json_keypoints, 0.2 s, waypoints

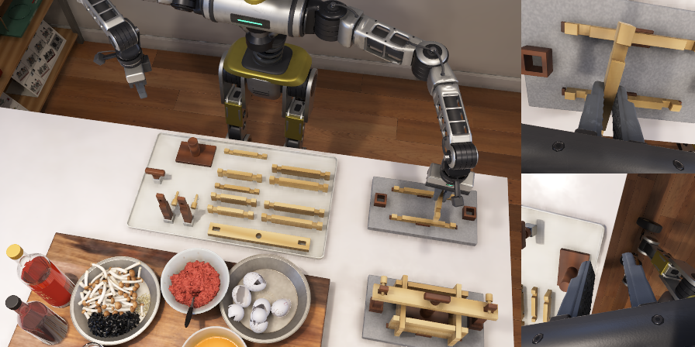R 350 -260 223, 0 0 -100, -84 -54 0, 32. L 394 627 97, 0 -1 -100, 2 -100 1, 11. Base. Camera 1197 418 1432, -48 -19 -86, -30 95 -4
{"right": {"points": [349.6, -259.6, 343.1, 371.7, -245.6, 223.2, 328.2, -273.5, 223.0]}, "left": {"points": [394.2, 628.2, 217.0, 394.2, 611.4, 97.2, 393.7, 642.5, 96.9]}, "base": [0.0, 0.0, 0.000]}

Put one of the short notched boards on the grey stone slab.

{"right": {"points": [349.7, -259.8, 343.0, 371.8, -245.9, 223.1, 328.2, -273.8, 223.0]}, "left": {"points": [395.6, 657.5, 205.4, 396.3, 647.7, 85.4, 394.4, 667.8, 85.4]}, "base": [-0.2, 0.0, 0.000]}
